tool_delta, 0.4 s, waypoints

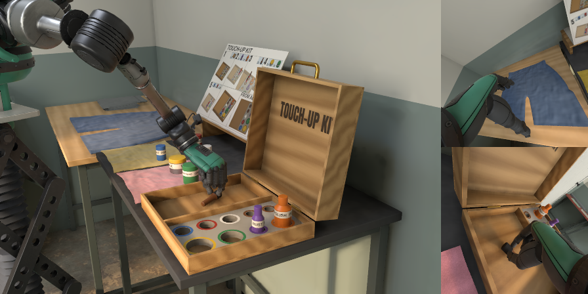R -33 473 1062, 3 100 2, 88 -2 -47, 3, tips 16 34 124, 16 59 125, 7 44 70, -10 41 62, -22 40 56. L -538 126 1724, 0 100 0, -67 0 -74, 96, tips 15 12 123, 21 -106 124, 4 -106 125, -13 -107 122, -28 -104 102. Base. Camera 509, -1 31 95, 100 3 0

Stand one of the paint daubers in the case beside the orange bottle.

R495501500501497485497t500502500i500497499m500500499r501500500l501500499 L500500500 B500500500
